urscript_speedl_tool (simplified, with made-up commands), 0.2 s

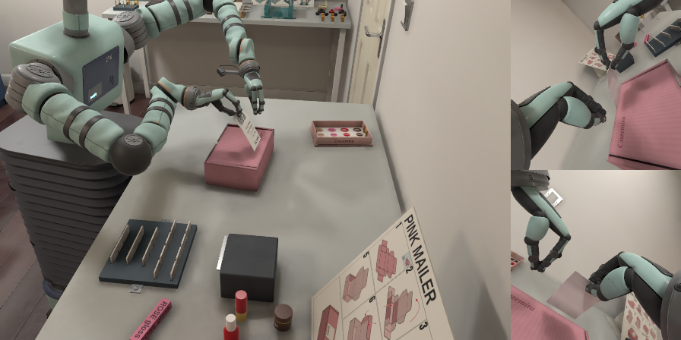R -42 539 1067, 74 66 -10, 63 -74 -23, 0, tips 13 34 103, 17 42 104, 4 43 104. L 10 571 1147, 14 93 -34, -34 37 86, 0, tips 12 -34 104, 18 -42 105, 3 -41 105. Base. Camera 726, 1 56 83, 100 -1 0

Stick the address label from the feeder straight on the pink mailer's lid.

right: speedl(in_tool([-0.007, -0.054, 0.048, 0.00, 0.00, 0.00]), a=5)
right: rq_move(255)
right: set_thumb([0.000, 0.000, 0.000])
right: set_index([0.000, 0.000, 0.000])
right: set_middle([0.000, 0.000, 0.000])
left: speedl(in_tool([0.000, 0.000, 0.000, 0.00, 0.00, 0.00]), a=5)
left: rq_move(255)
left: set_thumb([0.000, 0.000, 0.000])
left: set_index([0.000, 0.000, 0.000])
left: set_middle([0.000, 0.000, 0.000])
set_base([0.000, 0.000, 0.00])
